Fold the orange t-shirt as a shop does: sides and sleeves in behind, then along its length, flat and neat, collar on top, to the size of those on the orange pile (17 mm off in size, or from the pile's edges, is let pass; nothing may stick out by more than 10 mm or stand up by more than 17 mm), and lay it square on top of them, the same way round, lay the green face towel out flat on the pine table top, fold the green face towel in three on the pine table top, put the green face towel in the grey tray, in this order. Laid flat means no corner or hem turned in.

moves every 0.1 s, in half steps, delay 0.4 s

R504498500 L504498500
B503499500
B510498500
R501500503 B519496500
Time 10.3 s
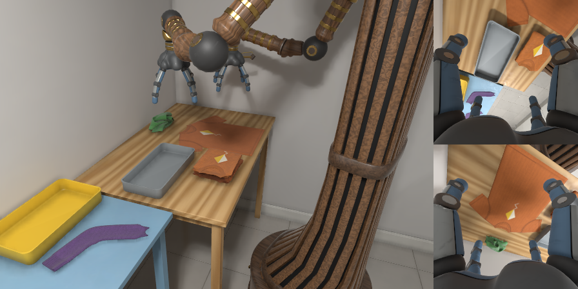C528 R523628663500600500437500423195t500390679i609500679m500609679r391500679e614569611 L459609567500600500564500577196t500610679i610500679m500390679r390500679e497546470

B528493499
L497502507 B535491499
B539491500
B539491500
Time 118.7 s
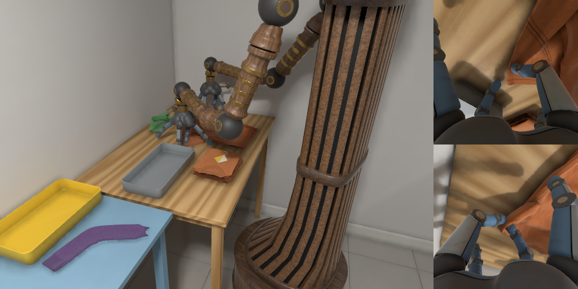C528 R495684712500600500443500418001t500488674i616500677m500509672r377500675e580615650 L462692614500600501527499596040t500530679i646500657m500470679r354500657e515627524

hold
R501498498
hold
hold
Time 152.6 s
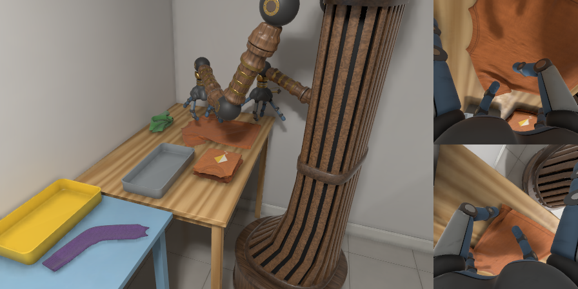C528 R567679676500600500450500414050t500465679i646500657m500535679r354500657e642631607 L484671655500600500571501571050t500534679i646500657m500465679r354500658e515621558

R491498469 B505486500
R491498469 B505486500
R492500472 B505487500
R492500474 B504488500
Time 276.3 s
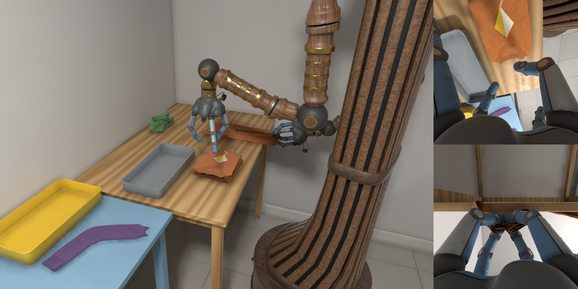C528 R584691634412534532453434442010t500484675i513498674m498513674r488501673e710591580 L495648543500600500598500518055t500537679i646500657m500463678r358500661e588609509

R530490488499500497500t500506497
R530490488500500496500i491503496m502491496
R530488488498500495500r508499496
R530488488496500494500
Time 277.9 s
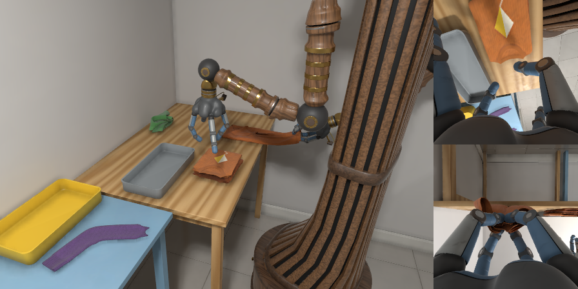C528 R609682625419550530442439445009t500485676i512497675m498513675r488501674e733571575 L495648543500600500598500518055t500537679i646500657m500463678r358500661e588609509

R513490495499500497500
R509494495501500498500
hold
R500498500
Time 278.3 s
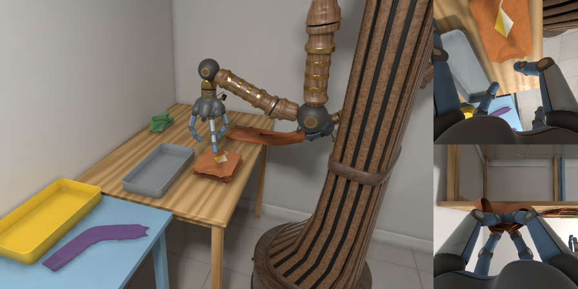C528 R614679623421555528440441447008t500485676i512497675m498513675r488501674e737567575 L495648543500600500598500518055t500537679i646500657m500463678r358500661e588609509

hold
hold
hold
hold
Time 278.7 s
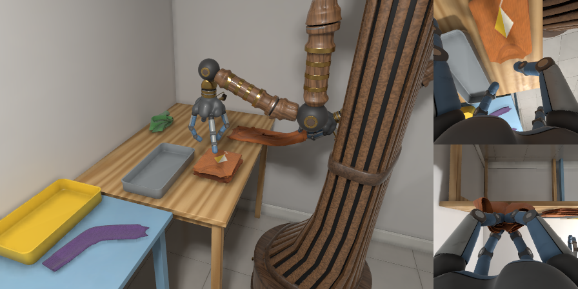C528 R616678622422556528439442447008t500485676i512497675m498513675r488501674e738565574 L495648543500600500598500518055t500537679i646500657m500463678r358500661e588609509

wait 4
Re496500489
hold
Re495500487
hold
Re495500487
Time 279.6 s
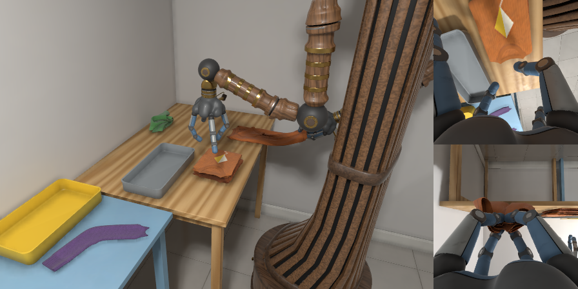C528 R616678622422556528439441447008t500485676i512497675m498513675r488501674e738565574 L495648543500600500598500518055t500537679i646500657m500463678r358500661e588609509

Re494500484
Re494500484
Re494500486
R498496499497500496500
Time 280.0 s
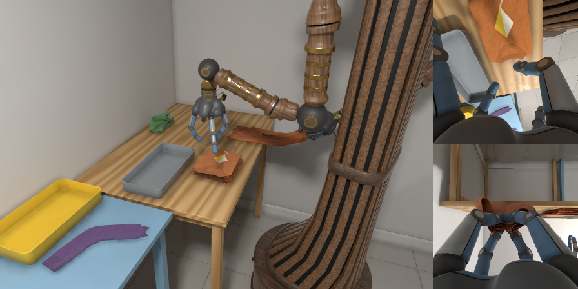C528 R616678622422556528439441447008t500485676i512497675m498513675r488501674e737565572 L495648543500600500598500518055t500537679i646500657m500463678r358500661e588609509

R498488499496500494500
R497480501495500491500
R495476502496500489500
R492474503497500488500e531488593
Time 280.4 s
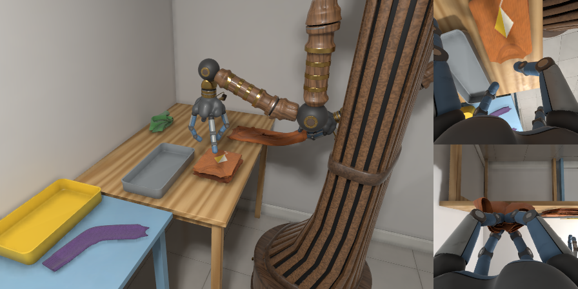C528 R616678622422556528439442447008t500485676i512497675m498513675r488501674e736565568 L495648543500600500598500518055t500537679i646500657m500463678r358500661e588609509

R491474505497500488500e527490606
R487472505494500488500
R483472503495500487500
R480472506495500487500
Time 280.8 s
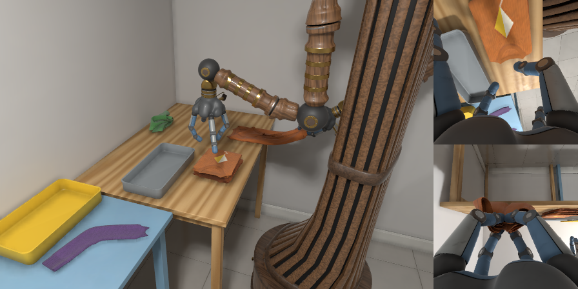C528 R615674622427563526434445449008t500485676i512497675m498513675r488501674e742562580 L495648543500600500598500518055t500537679i646500657m500463678r358500661e588609509

R476472508495500487500
R473470509494500484500
R470470508494500484500
R467472509494500484500
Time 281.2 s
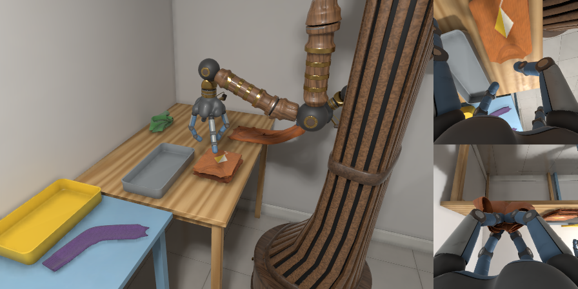C528 R612668623433570524429450451008t500485676i512497675m498513675r488501674e746560604 L495648543500600500598500518055t500537679i646500657m500463678r358500661e588609509

R466472510495502482500
R463474511493502481500
R462474510493500481500
R461472512494500480500e437540552
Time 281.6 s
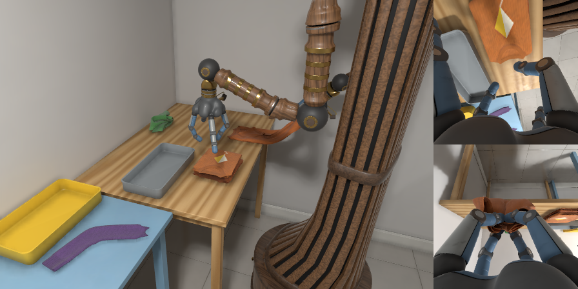C528 R607662626442579521424456453008t500485676i512497675m498513675r488501674e742563625 L495648543500600500598500518055t500537679i646500657m500463678r358500661e588609509

R460474514493500479500
R455476514493500479500
R453476515493500477500
R453480515493500477500
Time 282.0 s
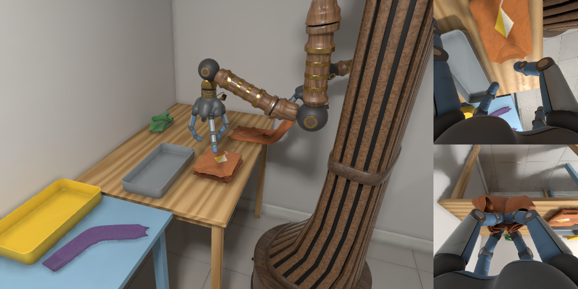C528 R599656628454587517418465455008t500485676i512497675m498513675r488501674e731569638 L495648543500600500598500518055t500537679i646500657m500463678r358500661e588609509

R453484515493500477500
R453490515493500479500e405558494
R453496515494502480500e405552490
R452502517496502480500
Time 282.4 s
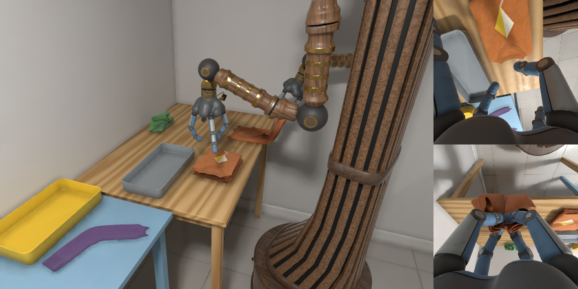C528 R590651632469595511413477456008t500485676i512497675m498513675r488501674e715580645 L495648543500600500598500518055t500537679i646500657m500463678r358500661e588609509

R450506516495500482500
R450510516493500481500
R452510517495500482500
R453512515495500482500
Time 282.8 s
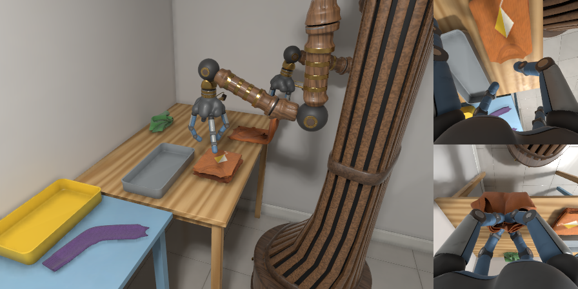C528 R579650635485599505410489458008t500485676i512497675m498513675r488501674e695593644 L495648543500600500598500518055t500537679i646500657m500463678r358500661e588609509

R453514515497500483500e401528448
R461514512498500486500
R473512509499500488500
R480510510499502493500e447510459
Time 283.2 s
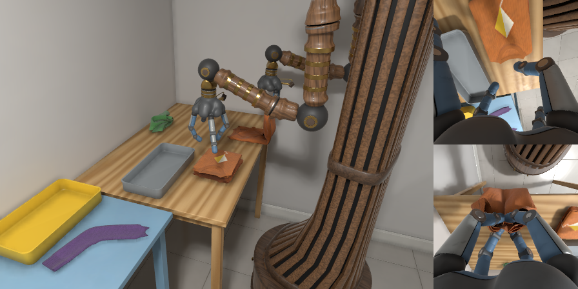C528 R569652639500600499409499458008t500485676i512497675m498513675r488501674e674602635 L495648543500600500598500518055t500537679i646500657m500463678r358500661e588609509

R483512507500502496500e456506461
R490516506502500496500e455508427
R493514505504500497500e446506392
R492506503504500497500e433498381
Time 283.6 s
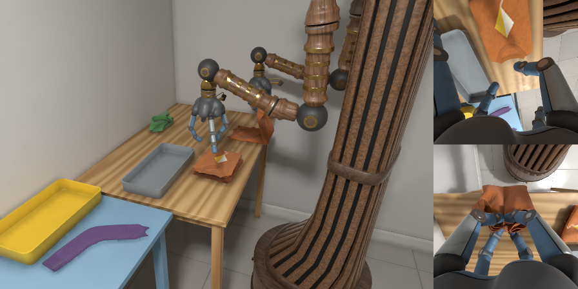C528 R561655641511599495410508457008t500485676i512496675m498513675r488501674e654608623 L495648543500600500598500518055t500537679i646500657m500463678r358500661e588609509

R488498507502500496500e410486374
R488496501501500494500e419482405
R491498505e450486456
R494502508504500497500e471492482
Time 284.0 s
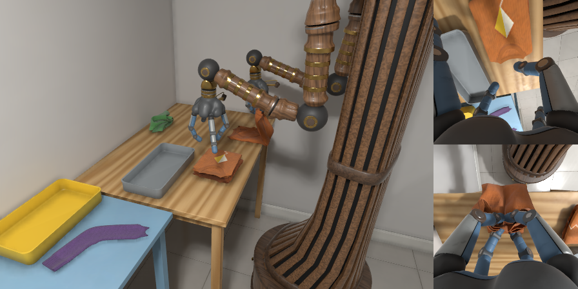C528 R559659642514599493410510458008t500485676i512496675m498513675r488501674e645609608 L495648543500600500598500518055t500537679i646500657m500463678r358500661e588609509

R496504509502500496500e476494491
R493506505502500496500e471492491
R483516507499500493500e445482480
R475526510496500489500e420470477
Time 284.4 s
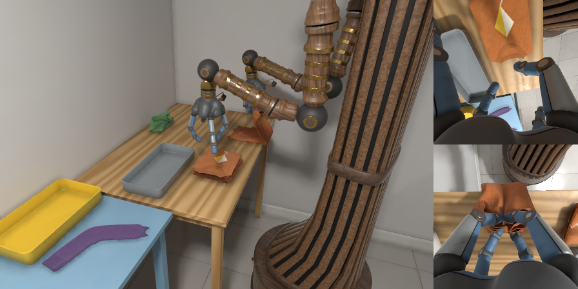C528 R556659642517598493410512458008t500485676i512496675m498513675r488501674e629606589 L495648542501600500598499518055t500537679i646500657m500463678r358500661e588609509

R471528510497500488500e420470490
R472528511497500488500e433474505
R477528511499500488500e443478512
R480526508498500490500
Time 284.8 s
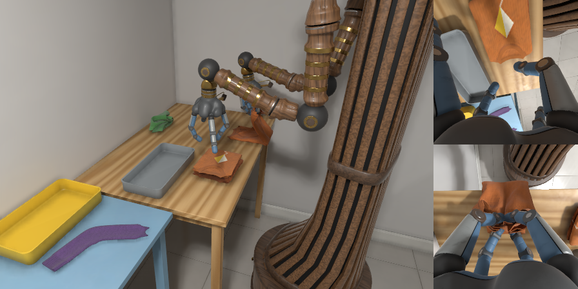C528 R554661644521597492411516457008t500485676i512496675m498513675r488501674e621604586 L495648543500600500598500518055t500537679i646500657m500463678r358500661e588609509

R483526507497500492500
R486526506497498492500
R487524505497498492500
R488524506497500492500
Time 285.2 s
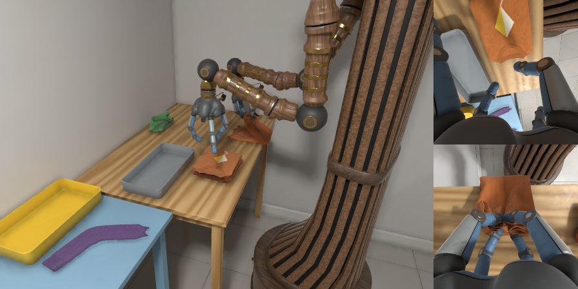C528 R548668646532594488413524457008t500485676i512496675m498513675r488501674e605598586 L495648543501600500598500518055t500537679i646500657m500463678r358500661e588609509

R490524506499500493500
R491520505499500493500
R495518502498500495500
R495516502499500497500
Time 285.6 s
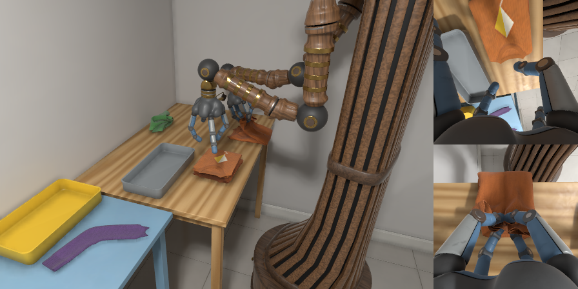C528 R544674647539591486415529455008t500485676i512496675m498513675r488501674e596593590 L495648543500600500598500518055t500537679i646500657m500463678r358500661e588609509

hold
R502500501500500500500
hold
hold
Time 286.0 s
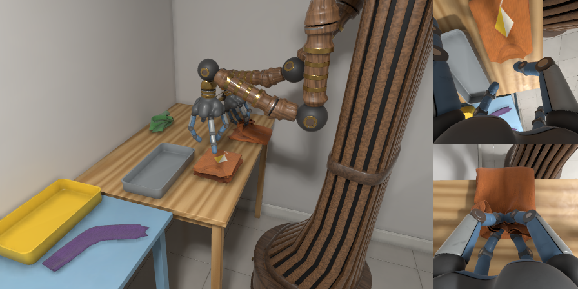C528 R542679648544588484417533455008t500485676i512496675m498513675r488501674e590590595 L495648543500600500598500518055t500537679i646500657m500463678r358500661e588609509

hold
hold
R504498500
hold
R504498500
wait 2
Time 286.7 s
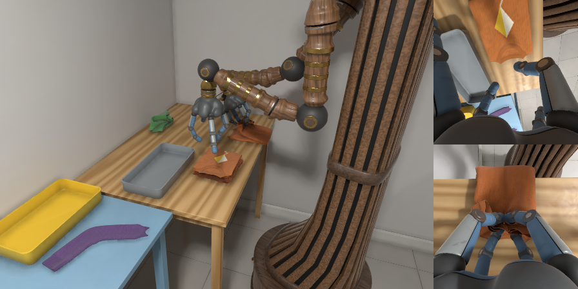C528 R542680649544588484417534455008t500485676i512496675m498513675r488501674e588589596 L495648543501600500598500518055t500537679i646500657m500463678r358500661e588609509

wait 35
R502500501
R499502502499500497500
R496502503497500496500
R494504504497500496500
R494506504498500495500
R494506504498500495500
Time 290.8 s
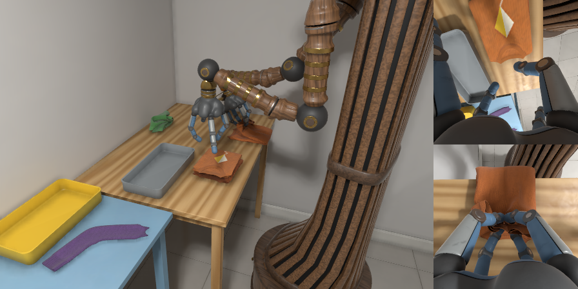C528 R542680649544588484417534455008t500485676i512496675m498513675r488501674e589589596 L495648543501600500598500518055t500537679i646500657m500463678r358500661e588609509

R492506503499500497500
R495506502499500497500
R496506503498500495500
R494506504498500495500
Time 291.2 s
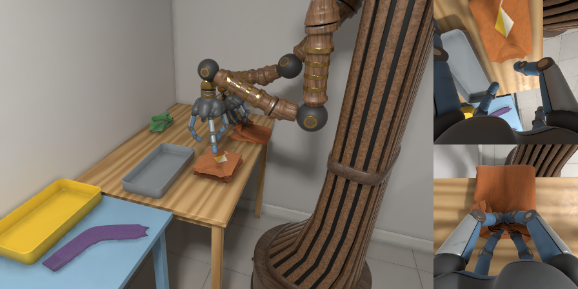C528 R541681649547586483418536454008t500485676i512496675m498513675r488501674e584586600 L495648543500600500598500518055t500537679i646500657m500463678r358500661e588609509

R494506504498500495500
R495506502498500495500
R496508503498500495500
R496508503498500495500
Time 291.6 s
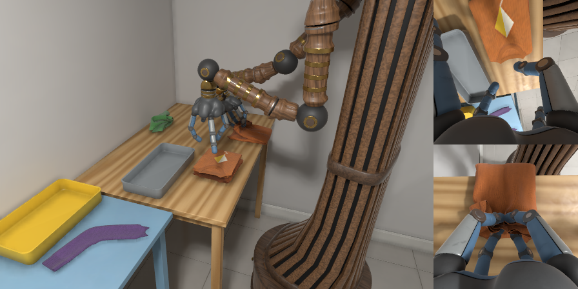C528 R539683650551584481420539454008t500485676i512496675m498513675r488501674e580583606 L495648543500600500598500518055t500537679i646500657m500463678r358500661e588609509

R496506503497500496500
R496504503497500496500
hold
hold
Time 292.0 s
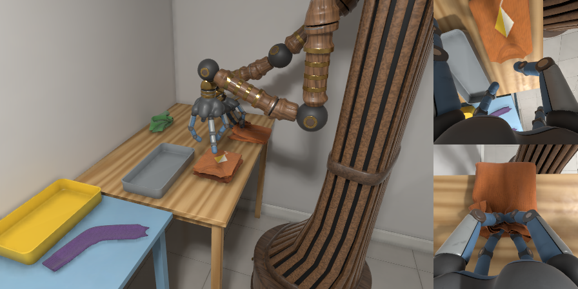C528 R537685650555581480422542453008t500485676i512496675m498513675r488501674e575578615 L495648543500600500598500518055t500537679i646500657m500463678r358500661e588609509

hold
hold
hold
hold
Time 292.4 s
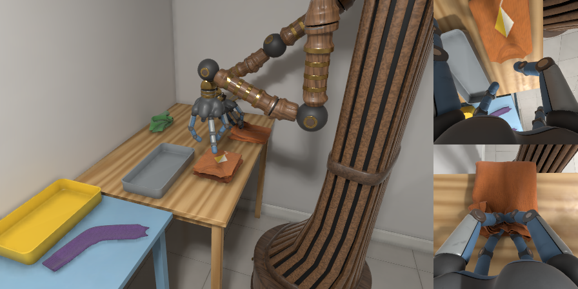C528 R536686651558578479424544453008t500485676i512496675m498513675r488501674e572570629 L495648543500600500598500518055t500537679i646500657m500463678r358500661e588609509

hold
R507496499
R508494497
hold
